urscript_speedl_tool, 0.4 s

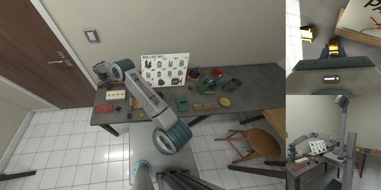R -337 732 558, -1 100 1, 90 1 43, 28. Base. Camera 1565, 0 85 53, 100 0 0

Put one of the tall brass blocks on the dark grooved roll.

speedl(in_tool([-0.039, 0.076, -0.057, -0.01, 0.00, 0.32]), a=5)
rq_move(255)
set_base([0.000, 0.000, 0.000])
